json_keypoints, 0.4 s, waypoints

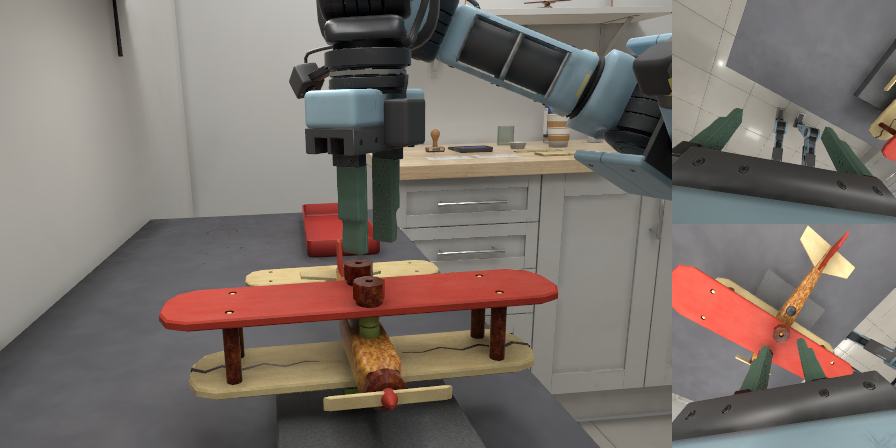R 524 -155 176, 0 0 -100, -85 -53 0, 36. L 444 169 202, 0 0 -100, 0 -100 0, 110. Base. Camera 713 254 288, -35 -91 -22, -93 36 -3
{"right": {"points": [524.8, -154.9, 295.6, 548.3, -140.0, 175.5, 500.7, -169.7, 175.6]}, "left": {"points": [444.3, 169.3, 322.4, 444.5, 104.2, 202.5, 444.3, 234.2, 202.4]}, "base": [0.0, 0.0, 0.000]}

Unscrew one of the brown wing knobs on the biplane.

{"right": {"points": [541.9, -156.5, 296.4, 570.2, -151.8, 176.5, 514.7, -160.3, 176.2]}, "left": {"points": [444.5, 169.3, 322.4, 444.6, 104.2, 202.5, 444.5, 234.2, 202.3]}}
